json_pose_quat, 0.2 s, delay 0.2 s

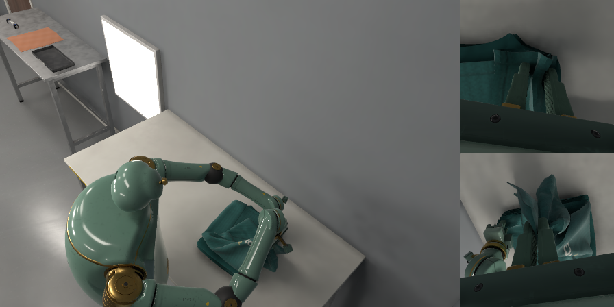R 554 1 311, 20 18 -96, -71 -65 -27, 5. L 640 249 77, 25 17 -95, 56 -83 0, 20. Base. Camera 268 -759 1496, 9 73 -68, 100 -7 5
{"right": {"position": [0.554, 0.001, 0.311], "rotation": [0.126, -0.907, 0.397, -0.056], "gripper": 0.005}, "left": {"position": [0.640, 0.249, 0.077], "rotation": [0.045, -0.946, -0.287, -0.144], "gripper": 0.020}, "base": [0.000, 0.000, 0.000]}

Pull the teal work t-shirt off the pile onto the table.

{"right": {"rotation": [0.126, -0.907, 0.398, -0.056], "gripper": 0.002}, "left": {"position": [0.640, 0.249, 0.074], "gripper": 0.014}}
